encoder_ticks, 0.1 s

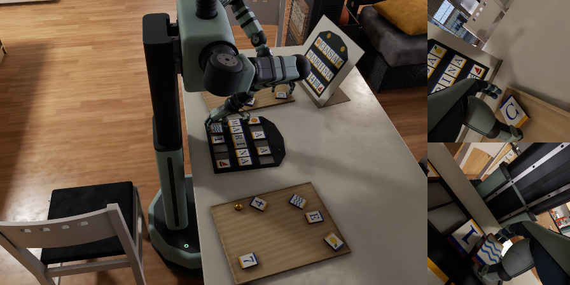R joints 77 -19 41 101 26 -16 -156, 95 46 39, -8 8 -99, -100 -2 7, 51, tips 13 7 105, 20 71 106, 5 71 105, -8 36 47. L joints 62 61 68 109 6 38 -83, 426 241 45, -1 0 -100, -98 19 1, 67, tips 13 0 105, 20 -79 105, 5 -79 105, -8 -34 56. Torso joints 823. Base. Camera -74 -1090 1170, 9 68 -73, 99 -13 0
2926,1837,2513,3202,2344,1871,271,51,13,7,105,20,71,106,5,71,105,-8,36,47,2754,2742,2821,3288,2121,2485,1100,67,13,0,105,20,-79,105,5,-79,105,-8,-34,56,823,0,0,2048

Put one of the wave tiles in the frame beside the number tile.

2913,1825,2503,3176,2347,1856,270,36,14,22,104,19,63,105,5,64,104,-8,36,47,2754,2742,2822,3288,2121,2486,1100,67,13,1,105,20,-79,105,5,-79,105,-8,-34,56,823,0,0,2048
